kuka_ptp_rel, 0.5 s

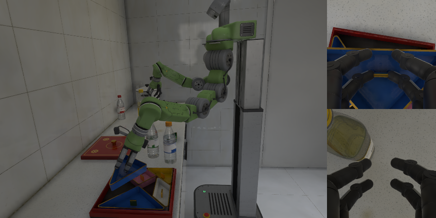R joints -5 -25 95 51 110 133 -92, 530 -245 217, 27 -32 -91, -77 -64 0, 27, tips 18 -22 146, 18 22 146, -18 22 146, -18 -22 146. L joints 54 14 49 46 54 -104 80, 503 631 127, 49 8 -87, 16 -99 0, 27, tips 18 22 146, 18 -22 147, -18 -18 146, -18 17 146. Torso joints 707. Base. Camera 225 1329 538, 14 -96 -26, -99 -13 -6

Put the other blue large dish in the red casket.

R: PTP_REL {A1 0.06, A2 -0.08, A3 0.03, A4 0.07, A5 0.04, A6 -0.01, A7 -0.04}
L: PTP_REL {A1 0.36, A2 6.32, A3 -5.88, A4 -4.83, A5 1.41, A6 1.95, A7 -8.69}
L: GRIP(27.9)
